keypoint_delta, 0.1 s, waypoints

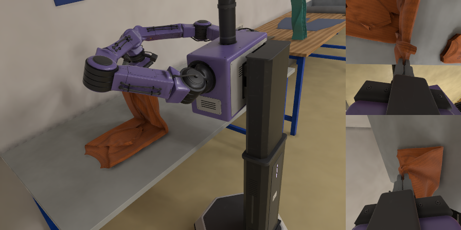R -310 466 1268, -45 77 -46, 53 64 55, 6. L -169 463 1119, 18 97 18, 67 -25 70, 7. Base. Camera 1557, -6 50 86, 99 13 0

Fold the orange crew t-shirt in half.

R523500530494502511491497504 L509501524500500497505498504 B500500534
